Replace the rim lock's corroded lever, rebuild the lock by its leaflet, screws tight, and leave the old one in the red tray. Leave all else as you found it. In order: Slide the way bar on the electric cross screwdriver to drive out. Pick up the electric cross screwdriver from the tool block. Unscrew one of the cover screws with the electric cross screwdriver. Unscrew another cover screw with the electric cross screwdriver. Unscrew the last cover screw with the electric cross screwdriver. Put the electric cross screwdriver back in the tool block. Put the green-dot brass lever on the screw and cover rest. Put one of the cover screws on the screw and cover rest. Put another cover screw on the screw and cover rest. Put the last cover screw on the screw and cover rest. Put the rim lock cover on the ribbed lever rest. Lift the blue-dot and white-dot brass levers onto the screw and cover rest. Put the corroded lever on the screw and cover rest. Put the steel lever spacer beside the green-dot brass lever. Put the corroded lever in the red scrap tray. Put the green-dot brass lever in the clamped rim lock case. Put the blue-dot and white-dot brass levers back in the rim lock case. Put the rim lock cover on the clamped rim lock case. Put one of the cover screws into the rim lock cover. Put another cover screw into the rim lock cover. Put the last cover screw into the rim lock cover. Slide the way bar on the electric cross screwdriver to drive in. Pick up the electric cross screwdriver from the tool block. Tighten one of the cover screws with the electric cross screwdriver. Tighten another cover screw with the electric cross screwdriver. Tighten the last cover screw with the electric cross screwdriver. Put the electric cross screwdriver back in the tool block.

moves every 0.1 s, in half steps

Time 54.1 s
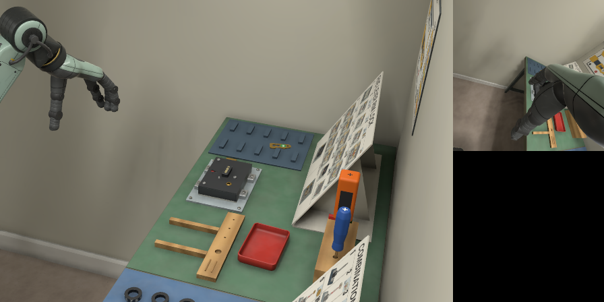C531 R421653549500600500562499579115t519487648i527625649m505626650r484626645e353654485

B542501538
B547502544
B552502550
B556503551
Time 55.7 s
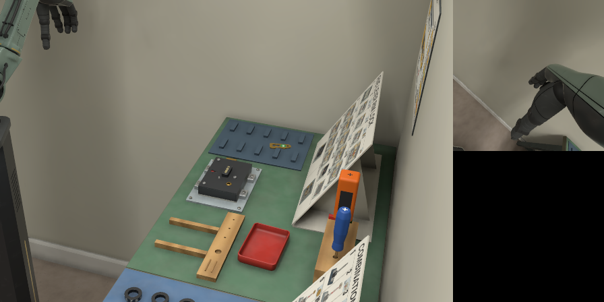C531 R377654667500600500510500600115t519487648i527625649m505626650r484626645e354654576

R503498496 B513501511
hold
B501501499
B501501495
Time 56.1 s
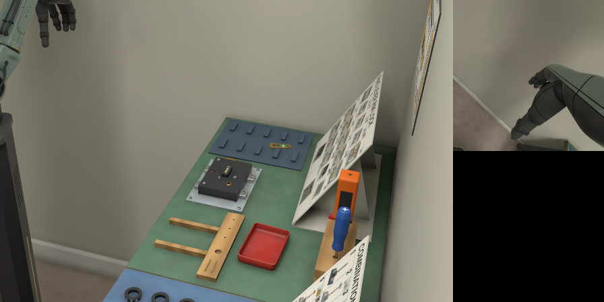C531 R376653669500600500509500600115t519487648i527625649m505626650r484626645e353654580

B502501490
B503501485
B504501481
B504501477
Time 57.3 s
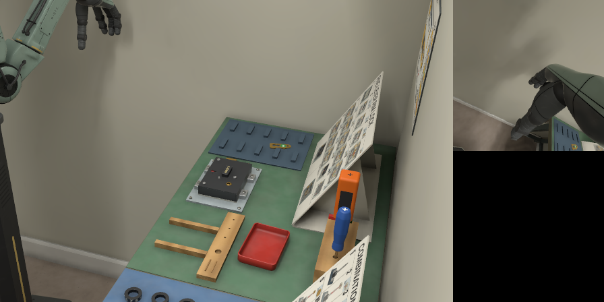C531 R409653665500600500538500593115t519487648i527625649m505626650r484626645e361654586

B512500444
B512500440
B512500437
B513500436
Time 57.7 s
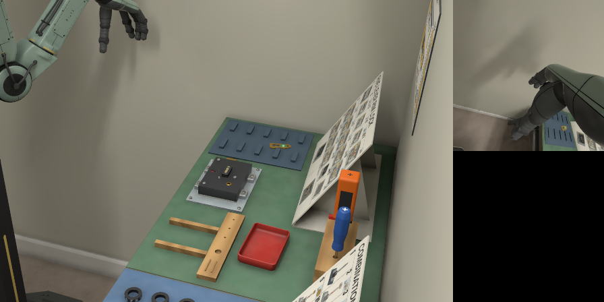C531 R428653659500600500553500585115t519487648i527625649m505626650r484626645e366654589

B514500433
B515500431
B515499429
B515499427
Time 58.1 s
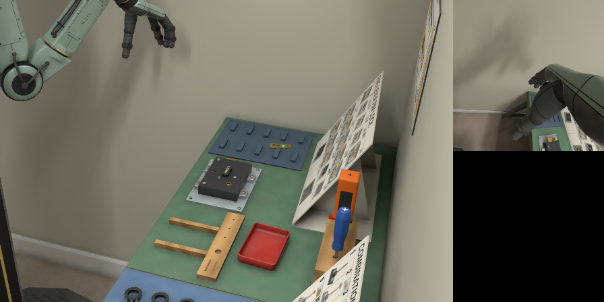C531 R448653648500600500569500572115t519487648i527625649m505626650r484626645e374654592

B515499426
B515499426
B515499424
B515499424
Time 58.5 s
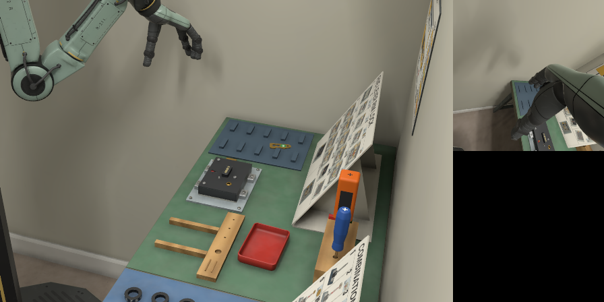C531 R466653631500600500583500556115t519487648i527625649m505626650r484626645e382654593

B516499425
B516499426
B516499425
B515499426
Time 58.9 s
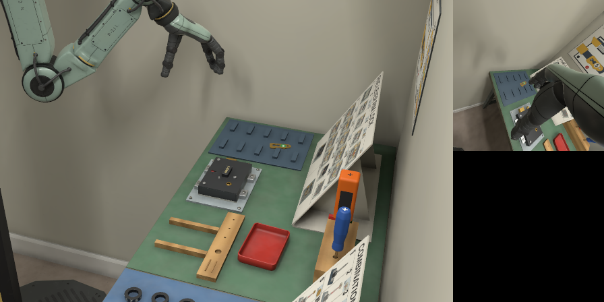C531 R481653611500600500593500536115t519487648i527625649m505626650r484626645e390654592

B515499427
B515499429
B514499431
B514499433
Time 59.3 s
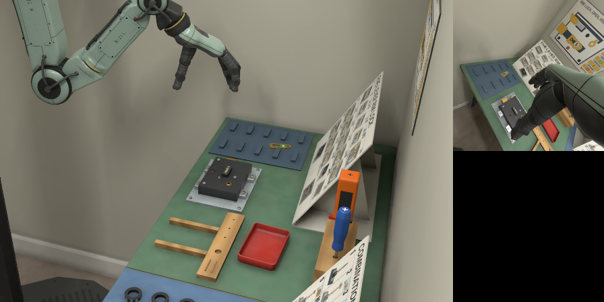C531 R490653592500600500598500519115t519487648i527625649m505626650r484626645e397654589

B514499435
B513499437
B512499439
B512499443
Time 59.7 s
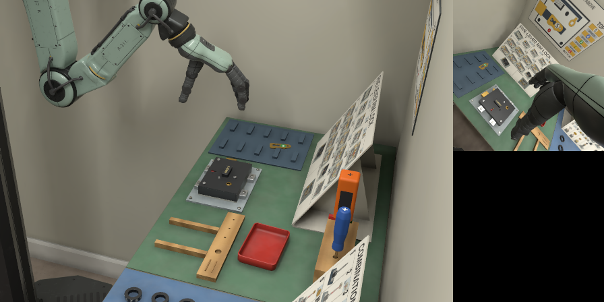C531 R495653569500600500600500497115t519487648i527625649m505626650r484626645e404654586

B512499446
B511499449
B510499452
B510499456
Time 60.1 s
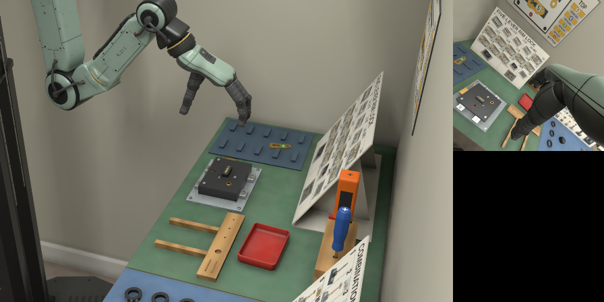C531 R496653551500600500598500482115t519487648i527625649m505626650r484626645e408654582

B509499459
B508499464
B507499468
B506500472
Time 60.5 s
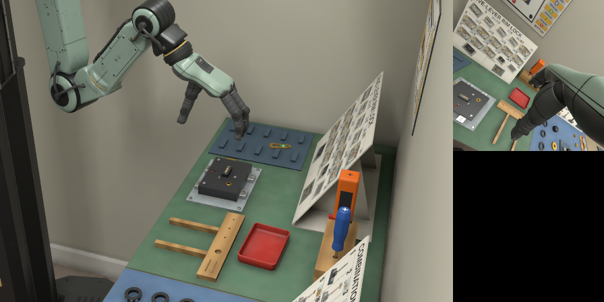C531 R495653539500600500596500472115t519487648i527625649m505626650r484626645e411654579

B505500475
R499498503 B505500479
B504500483
R501500502 B503500487
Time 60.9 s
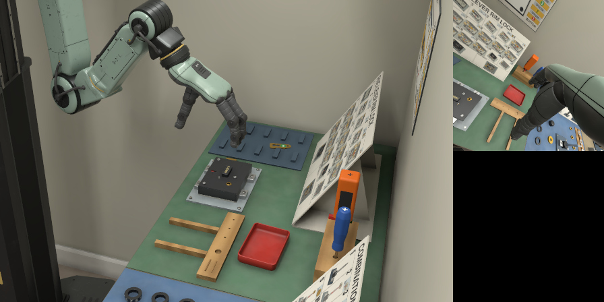C531 R494653532500600500594500466115t519487648i527625649m505626650r484626645e413654577

B502500491
B501500495
hold
R500500500
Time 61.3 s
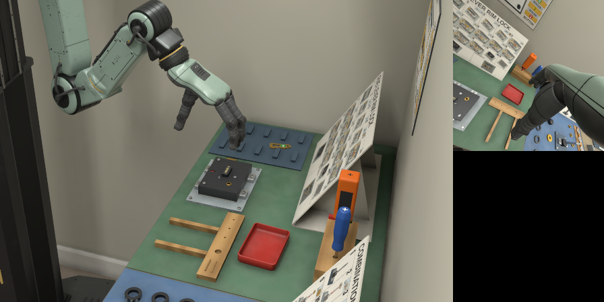C531 R493653531500600500593500464115t519487648i527625649m505626650r484626645e413654576

hold
hold
R517518498497504495500
R533538494494508489500
R546556494493510486500
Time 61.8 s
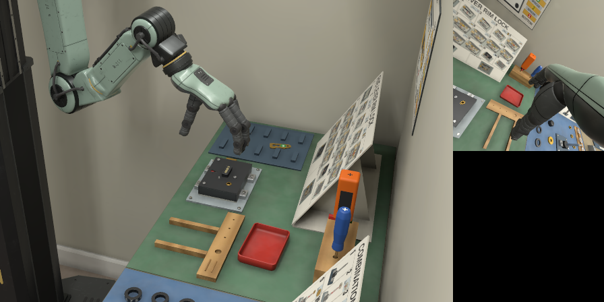C531 R496656530503600499593497463115t519487648i527625649m505626650r484626645e411654578

R557568493491512482500
R562574492487514480500
R563574492487514480500
R562574492489512479500
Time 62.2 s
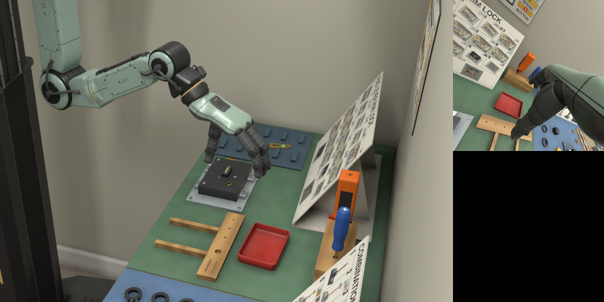C531 R509671528514599491588483455115t519487648i527625649m505626650r484626645e404654583

R563574492488514477500
R562576490488514477500
R563576492489514479500
R564570493490512481500
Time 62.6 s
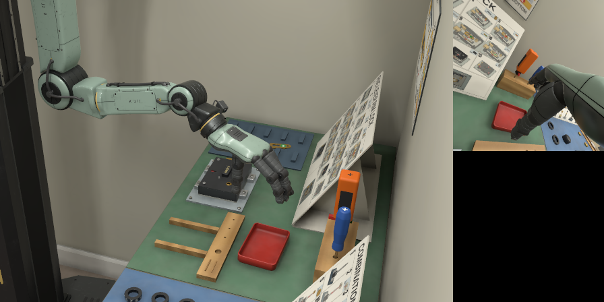C531 R523687525527594481579467448115t519487648i527625649m505626650r484626645e404654582

R566564492490508485500
R562554492493504490500
R554542494497502495500
R543532496
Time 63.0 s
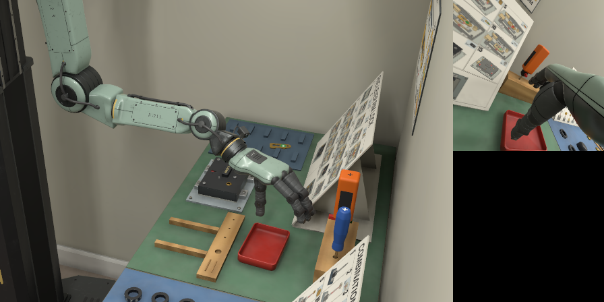C531 R537700523534590474572457446115t519487648i527625649m505626650r484626645e414654579

R535524497
R520512499
R506502499
hold
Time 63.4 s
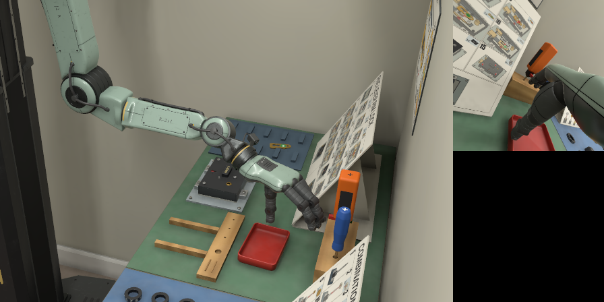C531 R544704523534590474572457446115t519487648i527625649m505626650r484626645e419653578

hold
R500500500
R505500497
R510500497499500498500
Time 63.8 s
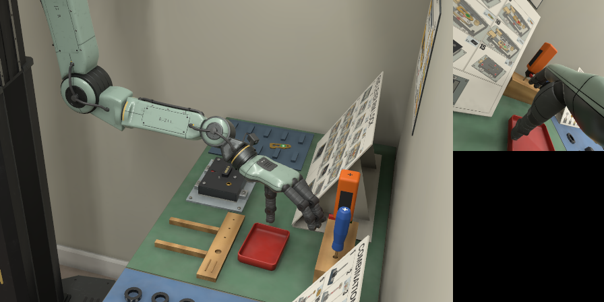C531 R544704522534590474572457446115t519487648i527625649m505626650r484626645e419653577

R512500496
R510500497
R511498494
R512498496
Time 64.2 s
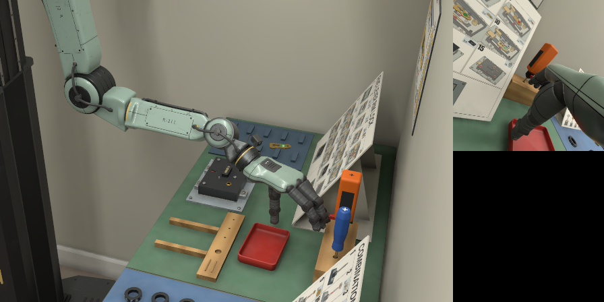C531 R546704522535590473572456446115t519487648i527625649m505626650r484626645e421653577

R512500496
R512500496
R512498496i501504499
R512496496
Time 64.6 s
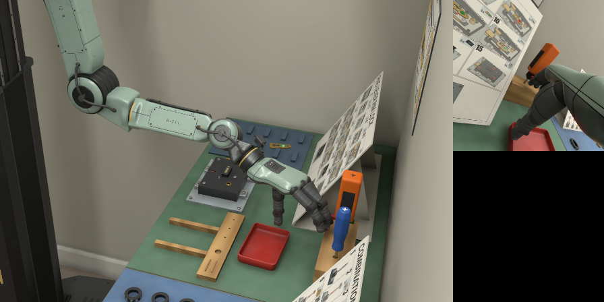C531 R548704521535590473572456446115t519487648i527622650m505626650r484626645e424653576

R512496496i501506498
hold
hold
R487494505502502499500i500506498
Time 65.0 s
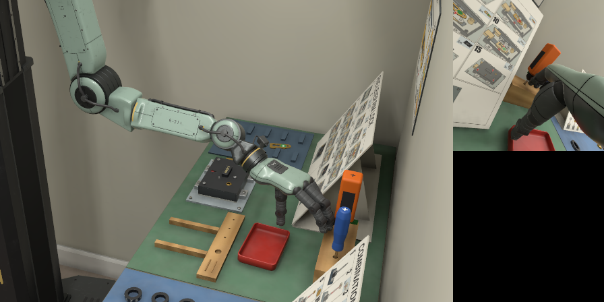C531 R550704520535590474572456446115t519487648i527622650m505626650r484626645e425652575

R472484508503504501500t500501500i500501499m500498500r500498500
R462460509505506504500t500505501i500496500m500495500r500495500
R461438507507512510500t500508501i500490501m500492500r500492500
R468426503511520512500t500510501i500489501m500490500r500490500
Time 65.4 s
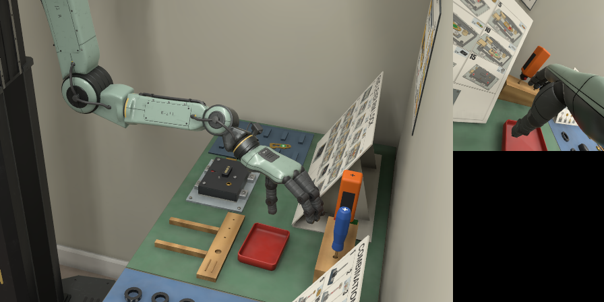C531 R542696522531592475570461440108t520492648i527618650m505620650r484621645e419653578

R480422501514526513500t500510500i500490500m500490500r500490500
R496430497514528513500t500510500i500490500m500490500r500490500
R508438494513530511500t500510500i500490500m500489500r500490500
R512442493515532510500t500510500i500490500m500489500r500490500
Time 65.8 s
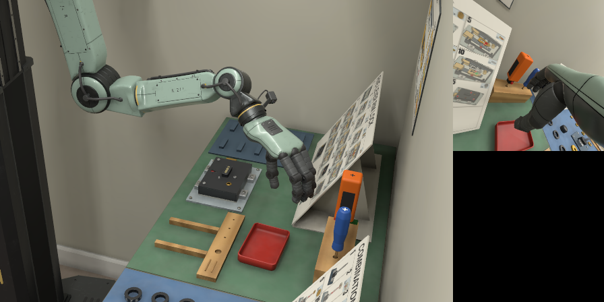C531 R540682522520596479560471425084t520504649i527606650m505609650r484609645e427652576

R512442493515532510500t500511500i500490500m500489500r500489500
R512440493512532510500t500509500i500496500m500495500r500495500
R514444493512532510500t500503500i500497500m500495500r500495500
R522450491512532510500t500498500i500499500m500499500
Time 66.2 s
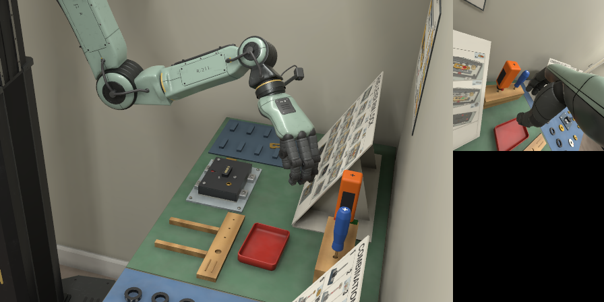C531 R542668520509599486539484409061t520516649i527596650m505597650r484598645e443647573

R532458488511532508500t500504500i500495500m500498500
R544472481510532506500t500501500i500499500
R556482477508534503500t500502500i500499500
R560488477507534501500i500502500
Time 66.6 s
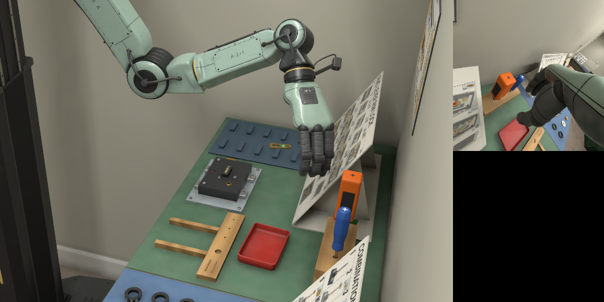C531 R549662518503600493519492402058t520517649i527593650m505595650r484595645e462636569

R560490477507532501500
R557492479505528502500
R551492480504526500500
R544492484504524498500
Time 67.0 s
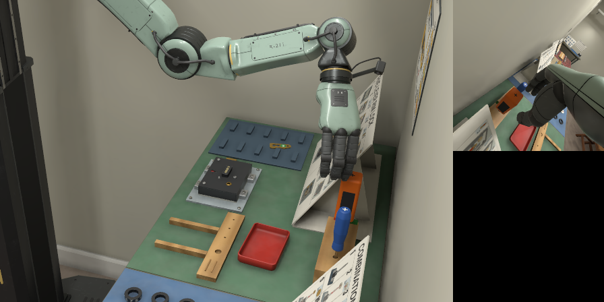C531 R564660512500600498492498400058t520517649i527595650m505595650r484595645e480621564

R535494486504520498500
R525496491503512501500
R512498496
hold
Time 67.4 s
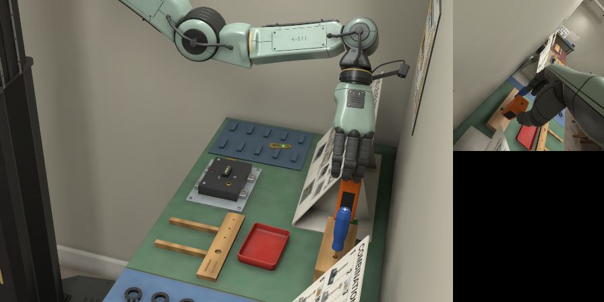C531 R569660510499600500482500402058t520517649i527595650m505595650r484595645e487611562

R500498500499500498500
hold
hold
R501522502
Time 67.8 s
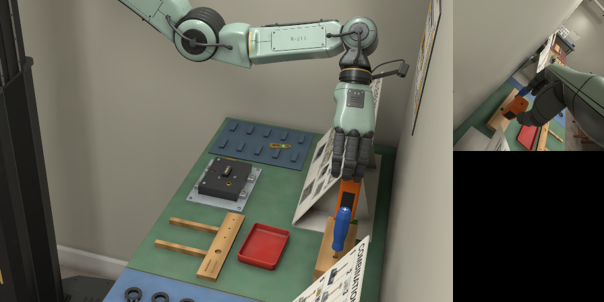C531 R569659510500600499482499402058t520517649i527595650m505595650r484595645e487611562

R501544502
R501556502
R503556501
R501550502
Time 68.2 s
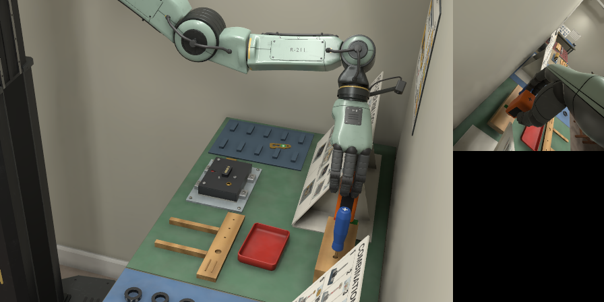C531 R570671511500600499482499402058t520517649i527595650m505595650r484595645e487611562

R500540500
R500522500
R500506500
hold
Rt500502500i500498500m500498500r500498500
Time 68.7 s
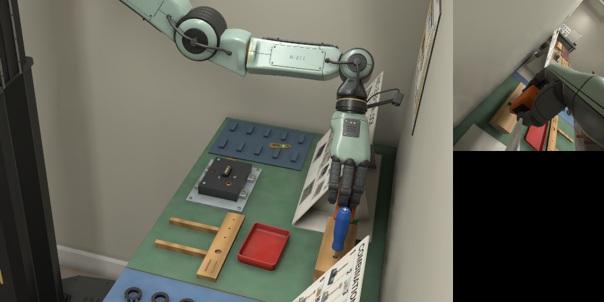C531 R570676511500600499482499402058t520517649i527595650m505595650r484595645e488610562

Rt500505500i500495500m500495500r500495500
Ri500495500m500495500r500495500
Rt500505500i500494500m500495500r500495500
Rt500504500i500494500m500495500r500495500
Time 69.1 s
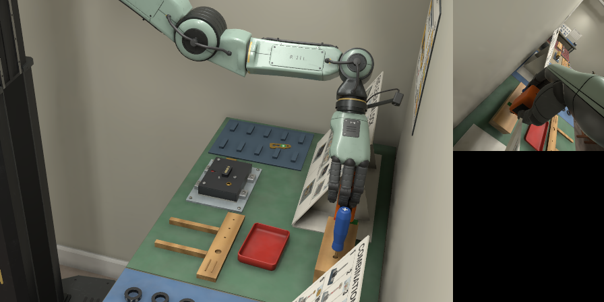C531 R570676511500600499482499402048t520522649i527589650m505589650r484590645e488611562

Rt500504500i500494500m500495500r500495500
Rt500504500i500494500m500495500r500495500
Rt499505500i500499500m500495500r500495500
Rt499500500m500495500r500495500
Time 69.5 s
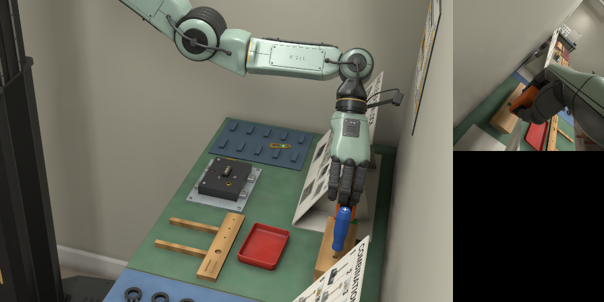C531 R570676511500600499482499402040t520525649i527584651m505584650r484584645e488611562

Rt500502499i500497499m500499500r500495500
Rt501514497i500489498m500497499r500496500
Rt502527493i500484496m500494497r500497500
Rt503535489i500480494m500491496
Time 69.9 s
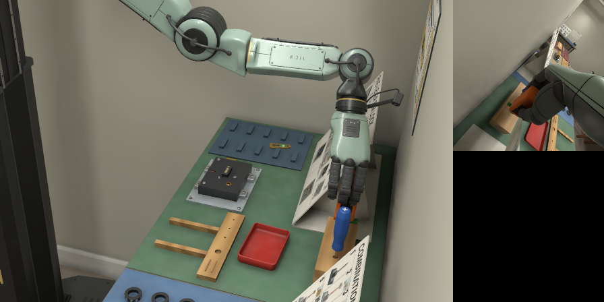C531 R570676511500600499482499402037t520526649i527583650m505582650r484578645e488611562

Ri499480494
Rt504533490i499479494m500490497
hold
hold
R500470500
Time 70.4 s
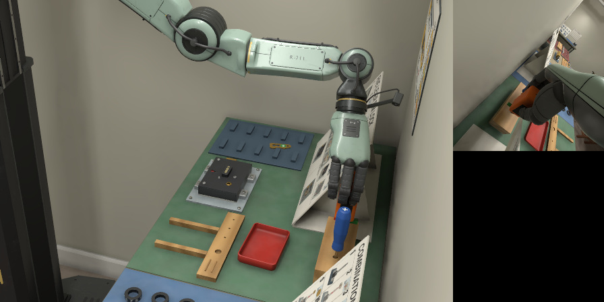C531 R570676511500600499482499402036t519528648i527583650m505582650r484577645e488611562

R500438500
R498412501502498499500
R492404506500496500500
R481432515500486500500
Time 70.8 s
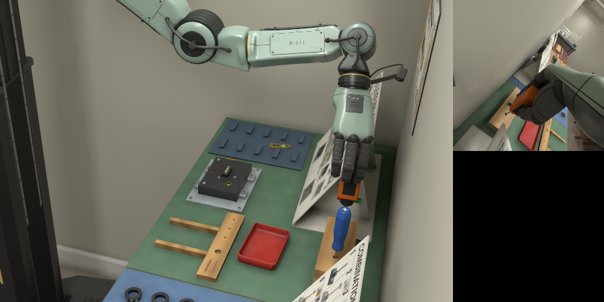C531 R570662511501600500483500401036t519528648i527583650m505582650r484577645e486612563

R472472524501476502500
R464490530501470502500
R461488534498468501500
R458490536498466501500
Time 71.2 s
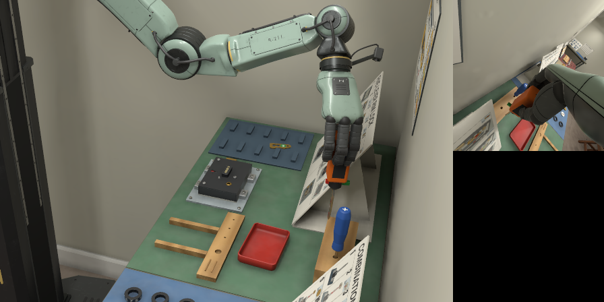C531 R562655517501600499505499400036t519528648i527583650m505582650r484577645e476625566

R456490537500464500500
R457490538501464502500
R457492538501464502500
R459494542501464502500
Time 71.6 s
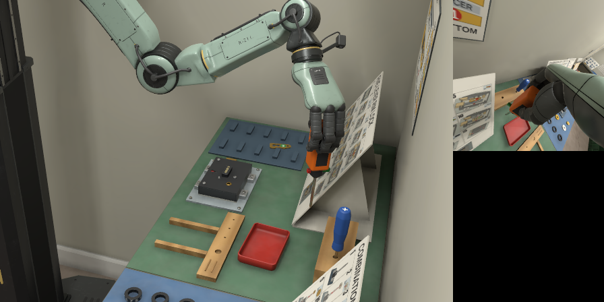C531 R553653526501600499532499405036t519528648i527583650m505582650r484577645e463636570

R458498545501464502500
R459500546500464500500
R458502549500464500500
R459502551501464502500
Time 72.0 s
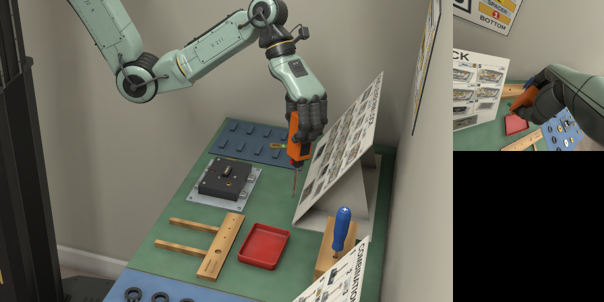C531 R543653536501600498557498418036t519528648i527583650m505582650r484577645e451643573

R459504551501464502500
R461504550503464501500
R461504550503464501500
R459504551501464502500
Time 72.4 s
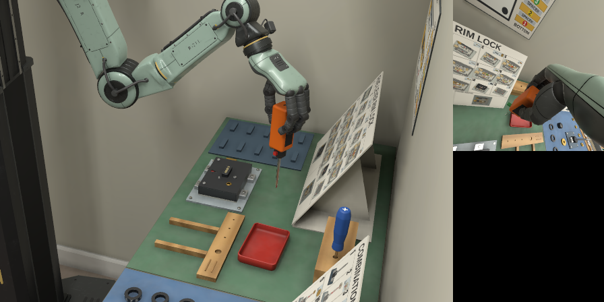C531 R535654546501600499576499435036t519528648i527583650m505582650r484577645e439648576

R459504551500464500500
R459504551502464499500
R458504549503464501500
R460504548501464502500
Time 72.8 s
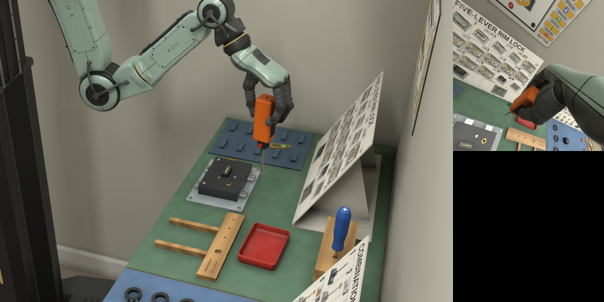C531 R525655559501600499592498461036t519528648i527583650m505582650r484577645e428652578

R461504550501462502500
R460508553503464501500
R456514555503466501500
R460522553503472501500
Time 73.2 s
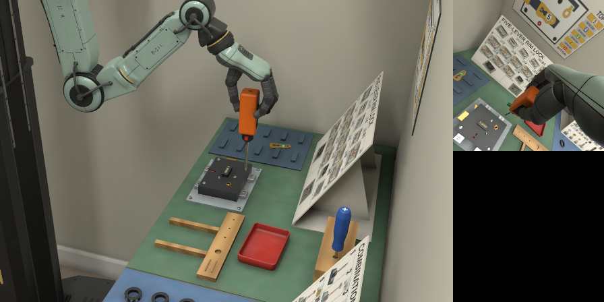C531 R517657569501600499599498485036t519528648i527583650m505582650r484577645e418654580

R470530543501484502500t505532490m501489496
R482530530501494502500
R493518513
R499504503
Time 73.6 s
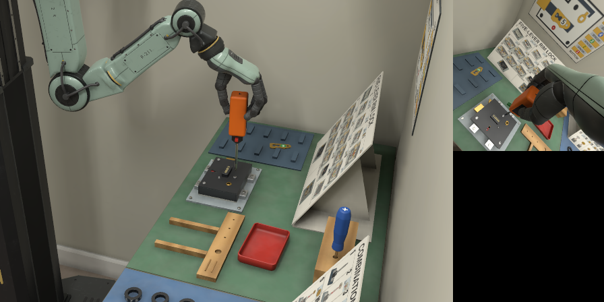C531 R511663577501600499600499496036t520528648i527583650m505582650r484577645e410654581

hold
hold
R499504498502500499500
R497520495504500500500
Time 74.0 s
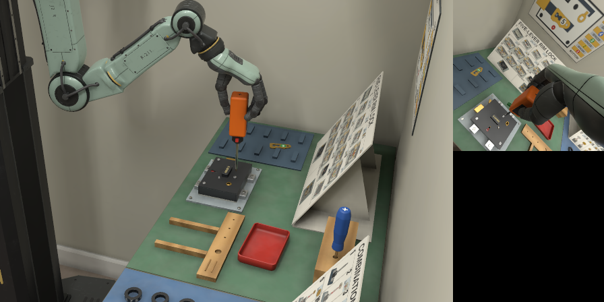C531 R512664577501600500600499496036t520528648i527583650m505582650r484577645e409654581

R496530493504500500500
R498522496
R499514498
R500512500
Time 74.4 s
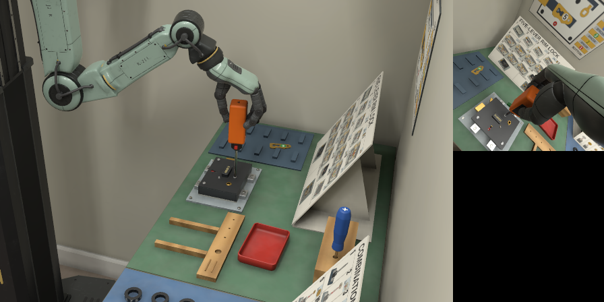C531 R511668576501600502600499496036t520528648i527583650m505582650r484577645e406654582

R500512500501500502500
R500510500
hold
hold
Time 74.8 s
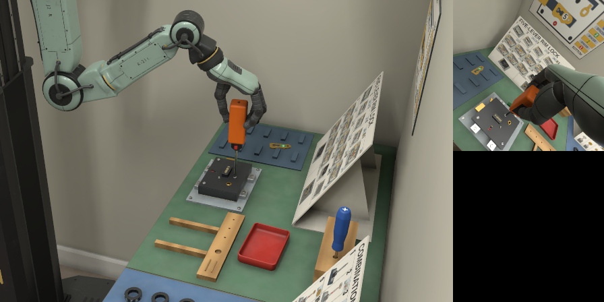C531 R511668576501600503600499496035t520528648i527583650m505582649r484577645e407654582

R498510501
hold
hold
hold
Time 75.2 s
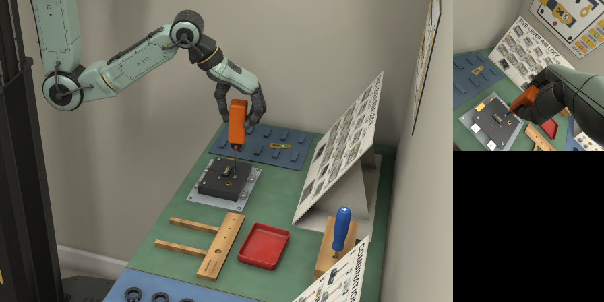C531 R511668576501600503600499496035t520528648i527583650m505582649r484577645e407654582

hold
hold
R498508501
hold
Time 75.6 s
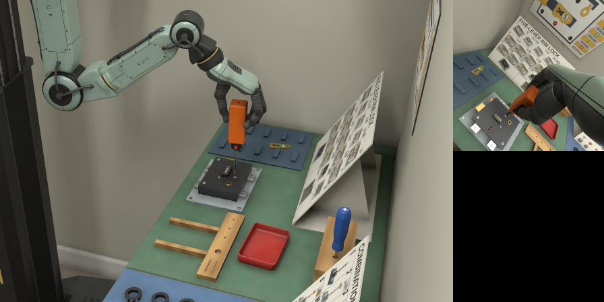C531 R511668576501600503600499496035t520528648i527583650m505582649r484577645e407654582

hold
hold
hold
R500510500
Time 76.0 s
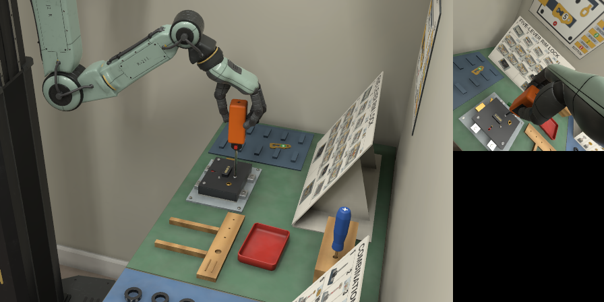C531 R511668576501600503600499496035t520528648i527583650m505582649r484577645e407654582

hold
hold
hold
hold
